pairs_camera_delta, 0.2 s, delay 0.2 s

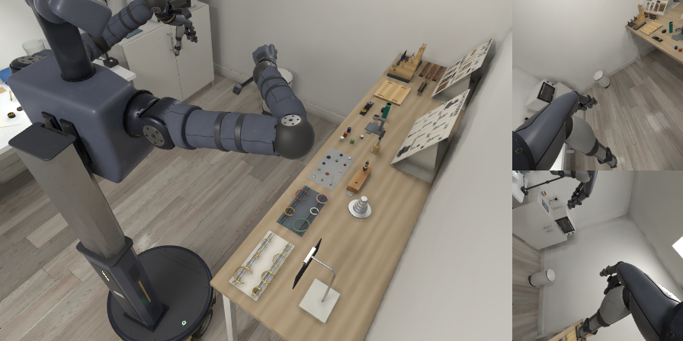R 44 -356 1140, 37 1 93, -39 -90 17, 72, tips 15 -12 123, 15 105 124, 6 44 75, -10 40 67, -21 39 60. L -265 -472 1252, -3 67 74, -43 67 -61, 96, tips 15 12 123, 21 -106 124, 4 -106 125, -13 -107 122, -28 -104 102. Base. Camera 1945, 3 -67 -74

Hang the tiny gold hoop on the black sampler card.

R: position x=-26 y=+8 z=+26 rotation rx=+10.4 ry=-3.6 rz=-22.8 grip=-1 thumb thumb_x=+0 thumb_y=+0 thumb_z=+0 index index_x=+0 index_y=+0 index_z=+1 middle middle_x=+0 middle_y=+0 middle_z=+0 ring ring_x=+0 ring_y=+0 ring_z=+0 little little_x=+0 little_y=+0 little_z=+0 | L: position x=+0 y=+0 z=+0 | base forward=+0 left=+0 turn_left=+0.0
